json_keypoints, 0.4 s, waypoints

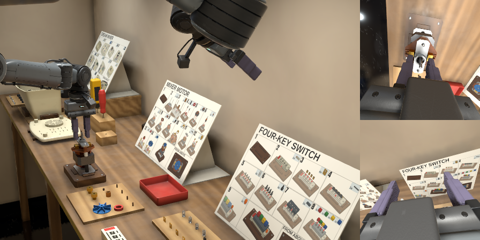R 471 -281 476, 74 -16 -65, -28 -95 -9, 94. L 368 349 158, 0 1 -100, 97 -26 0, 29. Base. Camera -417 -1061 720, 63 72 -31, 75 -66 0
{"right": {"points": [382.2, -262.5, 554.7, 487.2, -226.7, 481.7, 454.9, -335.5, 470.9]}, "left": {"points": [368.3, 347.5, 277.6, 391.7, 342.3, 157.5, 344.5, 355.1, 157.7]}, "base": [0.0, 0.0, 0.000]}

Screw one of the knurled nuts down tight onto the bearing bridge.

{"left": {"points": [355.3, 318.4, 300.3, 378.0, 311.4, 180.2, 331.6, 326.6, 180.5]}}
